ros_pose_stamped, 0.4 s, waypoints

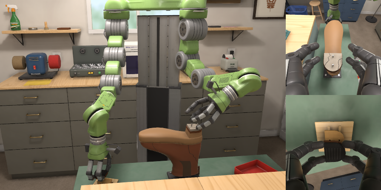R 612 -119 48, 0 1 -100, 100 -1 0, 33, tips 18 -24 131, 18 25 131, -18 26 131, -18 -24 131. L 501 228 273, 25 -78 -58, -95 -31 0, 64, tips 18 40 146, 18 -40 146, -18 -40 146, -18 40 146. Base. Camera 1439 236 649, -93 -20 -29, -21 98 -1
right_pose: {position: {x: 0.6121, y: -0.1190, z: 0.0479}, orientation: {x: -0.710, y: -0.704, z: -0.002, w: 0.004}}
right_gripper: {position: 0.0331}
right_thumb: {thumb_x: 0.0184, thumb_y: -0.0242, thumb_z: 0.1310}
right_index: {index_x: 0.0184, index_y: 0.0249, index_z: 0.1312}
right_middle: {middle_x: -0.0184, middle_y: 0.0255, middle_z: 0.1314}
right_ring: {ring_x: -0.0184, ring_y: -0.0243, ring_z: 0.1306}
left_pose: {position: {x: 0.5006, y: 0.2282, z: 0.2728}, orientation: {x: 0.718, y: -0.523, z: 0.372, w: 0.271}}
left_gripper: {position: 0.0639}
left_thumb: {thumb_x: 0.0184, thumb_y: 0.0402, thumb_z: 0.1464}
left_index: {index_x: 0.0184, index_y: -0.0397, index_z: 0.1463}
left_middle: {middle_x: -0.0184, middle_y: -0.0397, middle_z: 0.1463}
left_ring: {ring_x: -0.0184, ring_y: 0.0397, ring_z: 0.1463}
base: {forward: 0.0000, left: 0.0000, turn_left: 0.000}

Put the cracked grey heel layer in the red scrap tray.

right_pose: {position: {x: 0.6137, y: -0.1058, z: 0.0334}, orientation: {x: -0.710, y: -0.704, z: -0.003, w: 0.003}}
right_gripper: {position: 0.0184}
right_thumb: {thumb_x: 0.0184, thumb_y: -0.0053, thumb_z: 0.1202}
right_index: {index_x: 0.0184, index_y: -0.0030, index_z: 0.1124}
right_middle: {middle_x: -0.0184, middle_y: -0.0033, middle_z: 0.1128}
right_ring: {ring_x: -0.0184, ring_y: 0.0017, ring_z: 0.1174}
left_pose: {position: {x: 0.5011, y: 0.2266, z: 0.2562}, orientation: {x: 0.718, y: -0.523, z: 0.371, w: 0.271}}
left_gripper: {position: 0.0642}
left_index: {index_x: 0.0184, index_y: -0.0404, index_z: 0.1461}
left_middle: {middle_x: -0.0184, middle_y: -0.0404, middle_z: 0.1461}
left_ring: {ring_x: -0.0184, ring_y: 0.0404, ring_z: 0.1461}
